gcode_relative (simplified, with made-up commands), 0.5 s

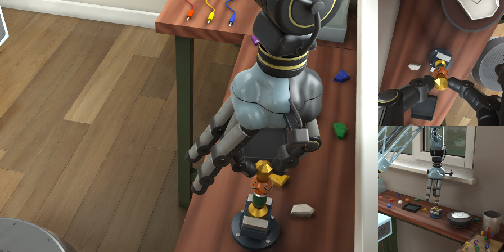R 700 -1 166, 0 -1 -100, -95 -30 0, 19, tips 0 -22 176, 30 98 175, 0 20 178, -30 102 174. Camera 695 -502 688, -16 72 -68, 98 22 0

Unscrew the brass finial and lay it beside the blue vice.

G91 G1 X-5.2 Y-2.6 Z26.7 A0.0 B0.0 C-0.9 S4.0
